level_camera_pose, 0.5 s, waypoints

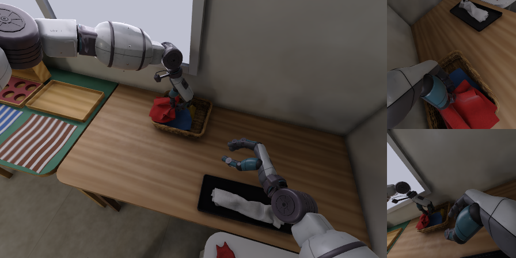R 168 577 315, -75 52 42, 49 0 87, 37, tips 21 29 153, 30 86 155, 6 87 154. L -40 681 614, -35 93 9, -90 -36 25, 0, tips 22 -49 151, 30 -69 153, 5 -70 153. Base. Camera 777, 6 81 58, 100 -7 0
R542644329425552542549500587037t500500500i500500500m500500500 L490670404465593509410464525000t500500500i500500500m500500500 B500500500

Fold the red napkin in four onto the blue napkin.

L496671403461592511412460526000t501492498i500508497m500503499
